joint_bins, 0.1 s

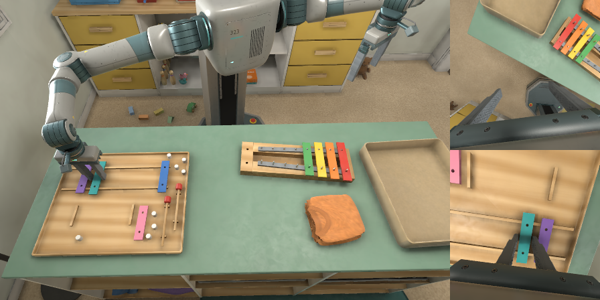R joints 120 107 -116 101 -97 95 19, 327 -714 807, 0 1 -100, -39 -92 -1, 38. L joints 109 65 -81 126 -67 106 -100, 431 332 1027, 0 0 -100, 24 -97 0, 128. Torso joints 589. Base. Camera 960 -454 1658, -53 22 -82, 40 92 -1

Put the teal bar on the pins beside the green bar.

128 128 128 128 128 128 128 42 128 128 128 128 128 128 128 255 128 128 128 128
